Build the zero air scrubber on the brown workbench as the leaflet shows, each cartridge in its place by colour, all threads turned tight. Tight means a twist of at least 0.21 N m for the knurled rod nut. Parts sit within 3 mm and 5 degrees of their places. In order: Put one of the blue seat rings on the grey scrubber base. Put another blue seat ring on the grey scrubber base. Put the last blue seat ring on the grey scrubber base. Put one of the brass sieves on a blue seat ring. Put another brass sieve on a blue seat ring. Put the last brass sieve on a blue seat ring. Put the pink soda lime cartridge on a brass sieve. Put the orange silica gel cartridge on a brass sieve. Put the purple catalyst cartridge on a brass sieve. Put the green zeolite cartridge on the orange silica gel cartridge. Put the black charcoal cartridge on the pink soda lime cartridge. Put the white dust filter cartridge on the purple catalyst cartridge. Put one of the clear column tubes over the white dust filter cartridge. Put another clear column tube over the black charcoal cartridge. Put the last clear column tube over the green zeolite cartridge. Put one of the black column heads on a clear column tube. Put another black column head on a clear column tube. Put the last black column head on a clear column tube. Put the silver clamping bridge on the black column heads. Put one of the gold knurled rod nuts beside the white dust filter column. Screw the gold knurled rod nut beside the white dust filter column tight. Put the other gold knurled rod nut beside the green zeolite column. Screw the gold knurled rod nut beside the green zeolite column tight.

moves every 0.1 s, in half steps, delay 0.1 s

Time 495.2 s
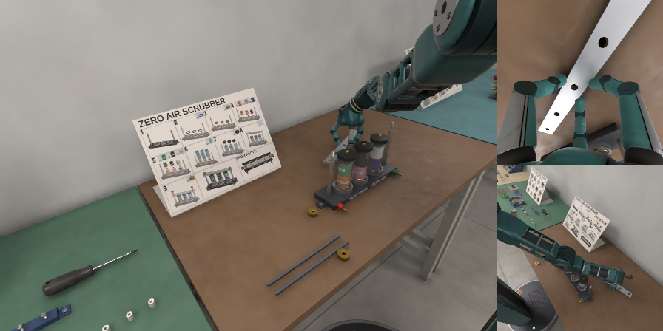C532 R588632482500600500579500438038t500467652i521512650m479512650e588557409

Ri493494497m508493496
Ri493494497m507493497
Ri493493496m507493496
Ri493493496m507493496
R500490500i493493496m507493496e500494500
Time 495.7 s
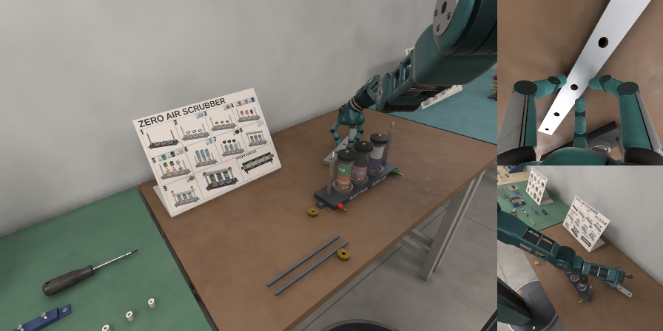C532 R588631482500600500579500438038t500467652i521512650m479512650e588557409

R500478500i493493497m507493497e500482500
R499464498i494493497m507493497e499470498
R499454498i494493497m506492497e499462498
R499446498i494492496m506492496e498462496
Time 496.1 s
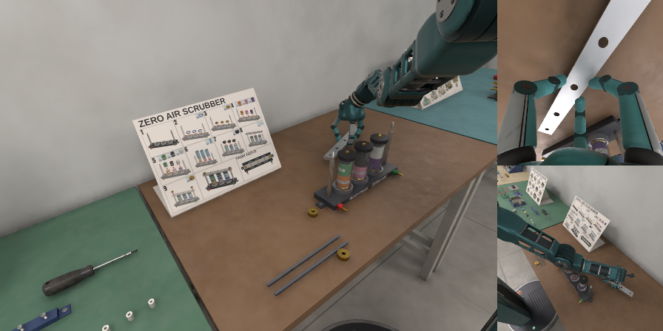C532 R588624482500600500578500438038t500467653i521512650m479512650e588551408

R500444500i491495496m509495496e500462496
R500452500e499460498
R500458500e500460500
R500458500e500462500
